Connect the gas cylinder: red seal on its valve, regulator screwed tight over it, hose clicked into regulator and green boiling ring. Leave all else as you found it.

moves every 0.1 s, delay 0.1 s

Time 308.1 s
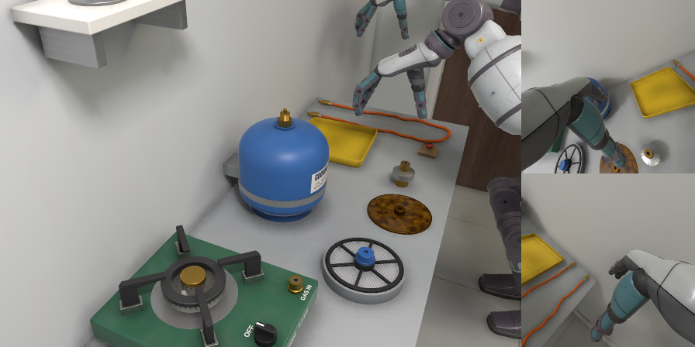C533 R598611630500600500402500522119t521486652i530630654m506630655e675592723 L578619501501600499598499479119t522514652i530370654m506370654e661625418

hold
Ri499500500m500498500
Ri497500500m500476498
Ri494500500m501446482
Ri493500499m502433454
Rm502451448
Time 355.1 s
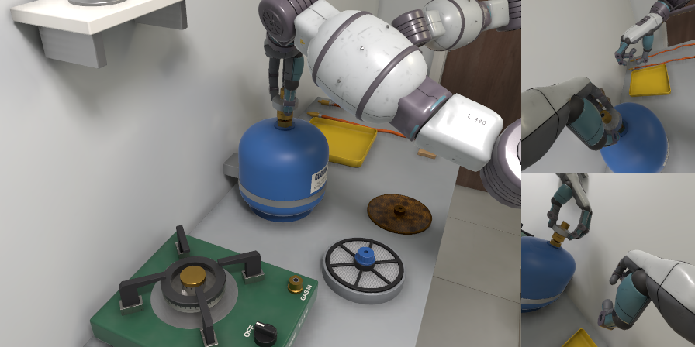C533 R541617539447585496416447494023t524528633i525588635m508554593e689587608 L513607483500600501516501401045t523476653i534408655m507412654e596586390

hold
R501502505498504500500t500502500i500497500 Lt493473494i499516497m501511497
R506508519493515501500t501505500i501495500 L501499500500502500500t497494499i500504499m501503499
R510515533488527501500i501495500 L502498501500500500500t500501500i500499500m500499500
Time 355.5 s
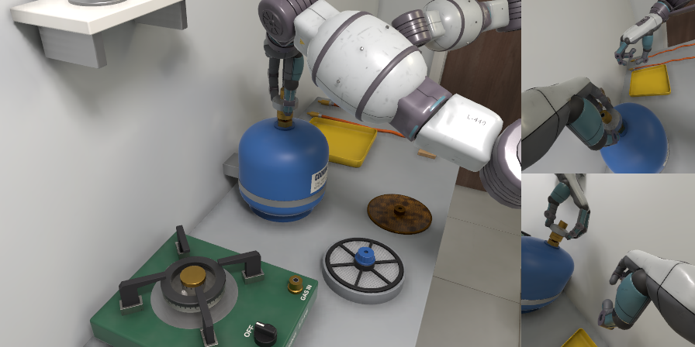C533 R542618542447584497415447503020t524530633i525586635m508554593e690590607 L513606483500600501516501401046t524477653i535408655m507412654e596586390

R512519542486533502500t500503500i500496500e517539486 L503498500500499500500
R511517543486535502500t500502500i500498500e511533485 L504496500500499500500i500499500m500499500
R510517543486535502500e507530484 L503492500500498500500t500499500i500499500
R510518542486535502500t500499499i500498499m500500499e502529481 L502485499500498500500t500503500i500496500m500498500
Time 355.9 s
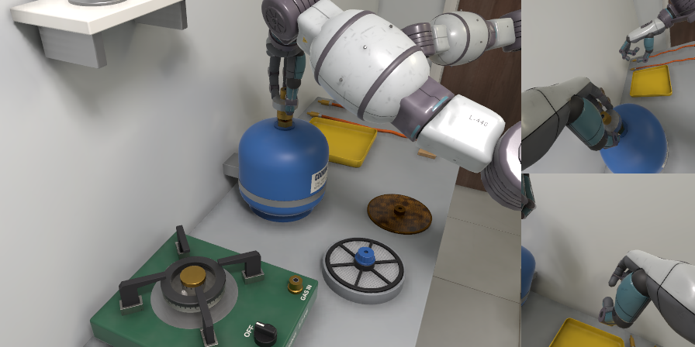C533 R546625559445584504428451550014t524534633i526582635m509554593e696604602 L514605483500600501519501402051t523479653i535406655m507408655e596587390

R510518543486535502500t500498500i500499500m499500500e499526480 L500475498t500506500i499494500m501494500
R510518543486534502500t500499500m500500501e495523480 L497468493501498501500t499509500i499491500m501489499
R510520544487533501500t500503500i500497499m500500499e493520480 L492472483504497502500t499509500i499490500m501488500
R511525544487532501500t500501500i500501500e493518480 L486482470508495503500t499506500m501492500
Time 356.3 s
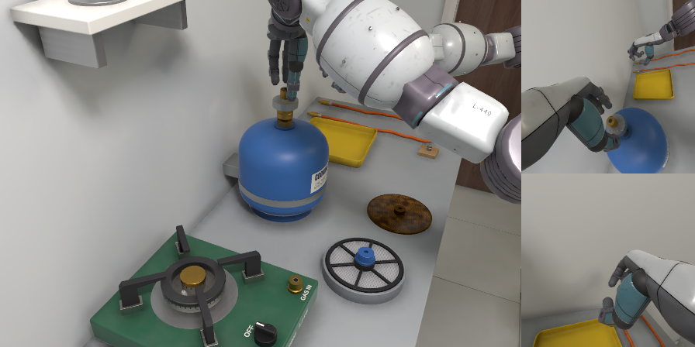C533 R550632574446584510456462581015t524533633i526582635m508554593e696611596 L514595482499600502522502402066t523485653i534399655m508400654e595583389

R510528545488530501500t500501500m501500500e494515482 L479491457512493504500t499503500i500497500
R510532545489528500500m500500501e494514484 L475498448513491505500
R511535547490526500500e494513486 L474506445514490505500i500501500
R511535548490526500500e493511486 L474513448514491505500
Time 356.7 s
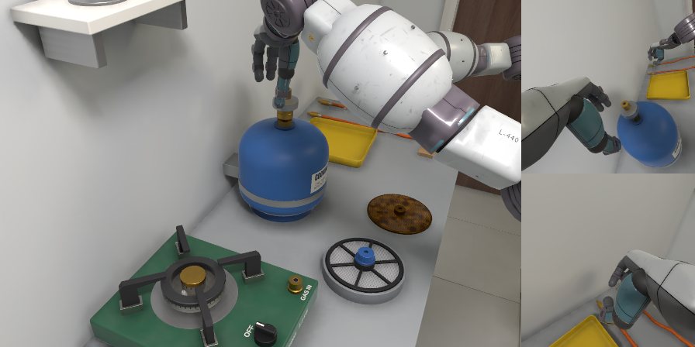C533 R554643592451586516492477597014t524534633i526582635m509554593e694618590 L505592465492598517531519407075t522490653i534394655m509395655e599586377

R511535548490525501500e491508486 L476523452513492505500
R510534547490525501500e488506486 L477531455512492505500
R510534545491524501500e487504487 L478538456511492505500
R509531540492522500500e485502489 L479540458511492504500
